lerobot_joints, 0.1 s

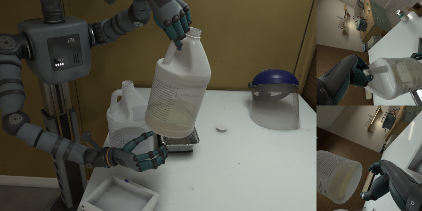R joints 49 18 -83 60 -106 -42 -93, 583 47 160, 25 91 34, 96 -27 0, 73, tips 15 3 124, 21 90 126, 4 91 125, -12 91 122, -27 93 108. L joints 113 8 -64 47 53 -95 0, 602 109 450, 17 43 -89, -93 37 0, 0, tips 16 -41 123, 17 -52 124, 6 -45 63, -10 -43 55, -22 -42 51. Torso joints 789. Camera 1076 -379 643, -66 58 -48, 66 75 1
{"right_j1.pos": 48.8, "right_j2.pos": 18.0, "right_j3.pos": -83.3, "right_j4.pos": 59.8, "right_j5.pos": -106.4, "right_j6.pos": -41.9, "right_j7.pos": -92.8, "right_grip.pos": 76, "right_thumb_x.pos": 14.9, "right_thumb_y.pos": 2.9, "right_thumb_z.pos": 124.4, "right_index_x.pos": 21.0, "right_index_y.pos": 90.2, "right_index_z.pos": 125.7, "right_middle_x.pos": 4.0, "right_middle_y.pos": 91.1, "right_middle_z.pos": 125.4, "right_ring_x.pos": -12.5, "right_ring_y.pos": 91.2, "right_ring_z.pos": 121.7, "right_little_x.pos": -27.2, "right_little_y.pos": 92.9, "right_little_z.pos": 107.8, "left_j1.pos": 112.8, "left_j2.pos": 7.7, "left_j3.pos": -63.7, "left_j4.pos": 46.7, "left_j5.pos": 52.9, "left_j6.pos": -94.6, "left_j7.pos": -0.3, "left_grip.pos": 0, "left_thumb_x.pos": 15.6, "left_thumb_y.pos": -41.4, "left_thumb_z.pos": 122.7, "left_index_x.pos": 17.2, "left_index_y.pos": -51.8, "left_index_z.pos": 123.8, "left_middle_x.pos": 6.3, "left_middle_y.pos": -44.9, "left_middle_z.pos": 62.8, "left_ring_x.pos": -10.2, "left_ring_y.pos": -43.3, "left_ring_z.pos": 55.5, "left_little_x.pos": -22.1, "left_little_y.pos": -42.1, "left_little_z.pos": 50.8, "t1.pos": 789.0}

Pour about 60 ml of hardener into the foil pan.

{"right_j1.pos": 48.8, "right_j2.pos": 18.1, "right_j3.pos": -83.3, "right_j4.pos": 59.8, "right_j5.pos": -106.4, "right_j6.pos": -42.0, "right_j7.pos": -92.8, "right_grip.pos": 76, "right_thumb_x.pos": 15.1, "right_thumb_y.pos": 3.2, "right_thumb_z.pos": 124.4, "right_index_x.pos": 21.0, "right_index_y.pos": 90.3, "right_index_z.pos": 125.7, "right_middle_x.pos": 4.0, "right_middle_y.pos": 91.5, "right_middle_z.pos": 125.4, "right_ring_x.pos": -12.5, "right_ring_y.pos": 91.0, "right_ring_z.pos": 121.7, "right_little_x.pos": -27.2, "right_little_y.pos": 93.0, "right_little_z.pos": 108.0, "left_j1.pos": 114.4, "left_j2.pos": 2.5, "left_j3.pos": -60.8, "left_j4.pos": 40.2, "left_j5.pos": 55.3, "left_j6.pos": -92.3, "left_j7.pos": -5.1, "left_grip.pos": 0, "left_thumb_x.pos": 19.2, "left_thumb_y.pos": -76.4, "left_thumb_z.pos": 101.9, "left_index_x.pos": 24.6, "left_index_y.pos": -19.0, "left_index_z.pos": 102.5, "left_middle_x.pos": 6.3, "left_middle_y.pos": -44.9, "left_middle_z.pos": 62.8, "left_ring_x.pos": -10.4, "left_ring_y.pos": -42.7, "left_ring_z.pos": 55.6, "left_little_x.pos": -21.3, "left_little_y.pos": -41.3, "left_little_z.pos": 50.6, "t1.pos": 789.4}
